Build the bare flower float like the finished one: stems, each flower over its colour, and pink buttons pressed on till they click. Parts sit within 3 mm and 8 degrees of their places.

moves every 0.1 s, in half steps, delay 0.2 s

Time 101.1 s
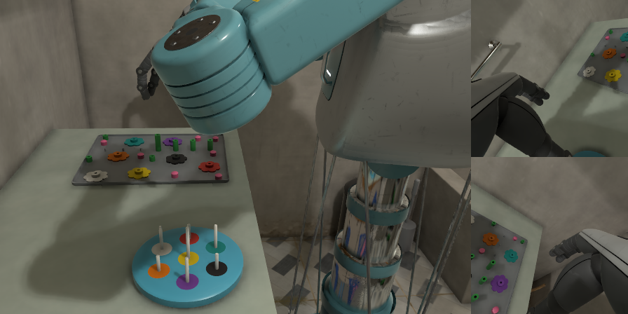C526 R474548525500600500403500524096t515488623i521606624m504606625e555544528 L475550421500600500597500476096t515512623i521394624m504394625e493521344

hold
B499499503
B498497509
B496495518
B494492528
B492489537
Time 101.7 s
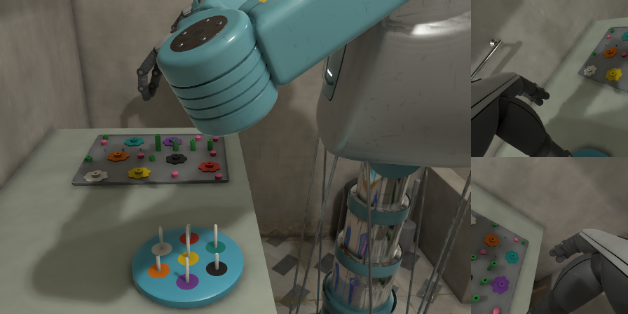C526 R473548523500600500402500521096t515488623i521606624m504606625e553544529 L476550419500600500598500479096t515512623i521394624m504394625e497521342

B491486545
B490484552
B488482558
B487480564
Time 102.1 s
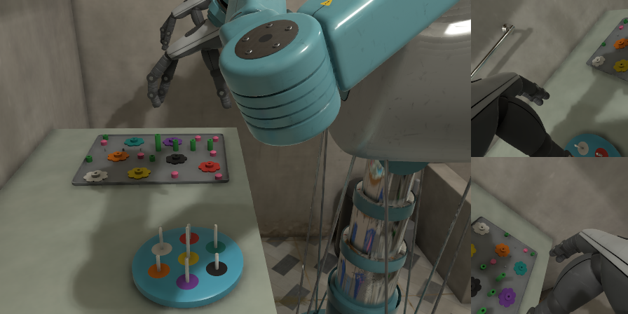C526 R467548514500600500401500510096t515488623i521606624m504606625e547544529 L482550411500600500599500490096t515512623i521394624m504394625e509520338

B486478569
B485477574
B485476577
B485476578
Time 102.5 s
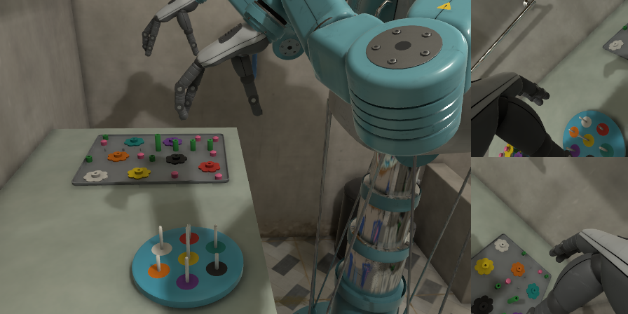C526 R459548495500600500401500487096t515488623i521606624m504606625e532544528 L498550399500600500599500513096t515512623i521394624m504394625e544521334

B485476578
B485476578
B485476577
B485477575
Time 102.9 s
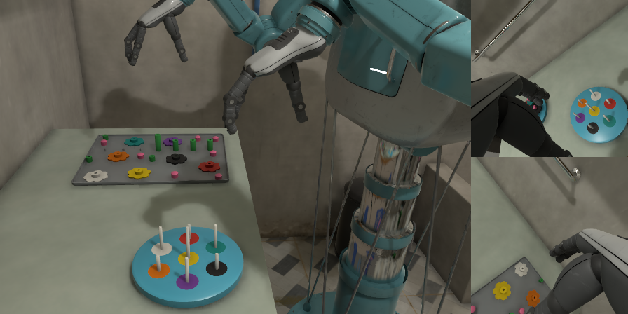C526 R455548474500600500407500463096t515488623i521606624m504606625e518543524 L516550390500600500593500537096t515512623i521394624m504394625e577521338

B485478572
B486479567
B488481561
B489483554
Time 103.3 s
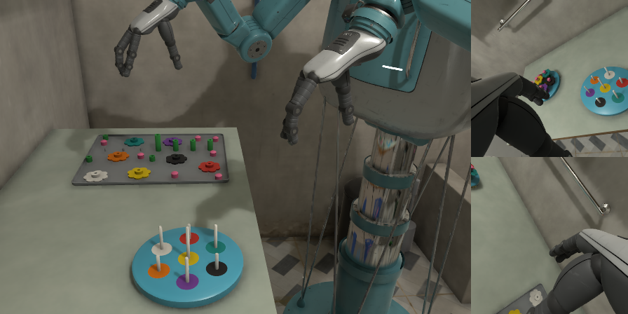C526 R457548454500600500418500443096t515488623i521606624m504606625e507543517 L535550386500600500582500557096t515512623i521394624m504394625e605521349

B491486547
B492488540
B493491532
B495493523
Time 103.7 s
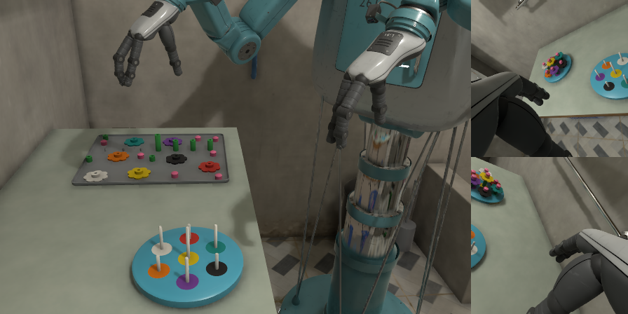C526 R459548443500600500426500432096t515488623i521606624m504606625e501544512 L546550386500600500574500568096t515512623i521394624m504394625e619521357

B497496513
hold
hold
hold
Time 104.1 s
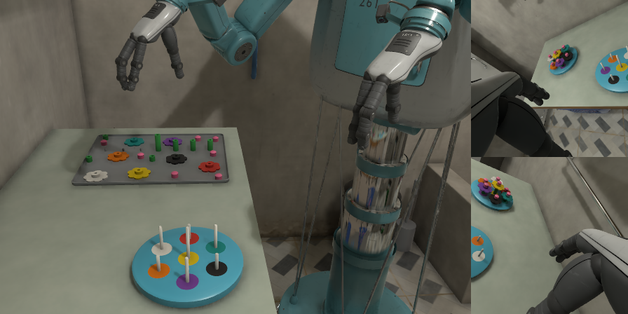C526 R461548438500600500431500428096t515488623i521606624m504606625e498544509 L552550386500600500569500572096t515512623i521394624m504394625e628521364

hold
hold
R500506500 L500506500e500516506
R500520500e498518501 L500520500e500548515
R500536500e495534503 L500536500e497576522
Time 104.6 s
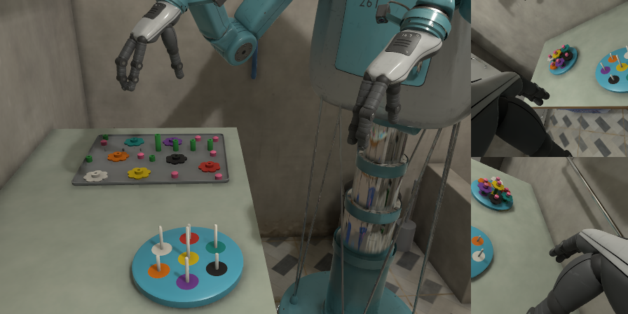C526 R461548438500600500431500428096t515488623i521606624m504606625e498544509 L551550386500600500569500572096t515512623i521394624m504394625e628522364

R500548500e494544505 L500548500e499588525
R498554499e496546505 L498554499e499586525
R500550500e495544503 L500550500e498578520
R500544500e493542502 L500544500e495572517
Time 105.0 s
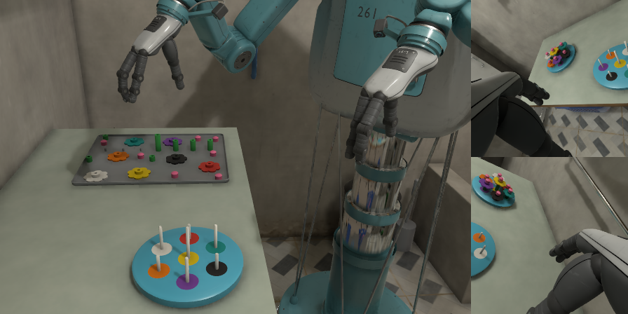C526 R461555437500600500431500428096t515488623i521606624m504606625e498550510 L551557386500600500569500572096t515512623i521394624m504394625e628534367

R500542500e494542500 L500542500e494572519
R500538500e492540500 L500538500e491574522
R500526500e487536496 L500526500e483570522
R500508500e489518496 Le485548521
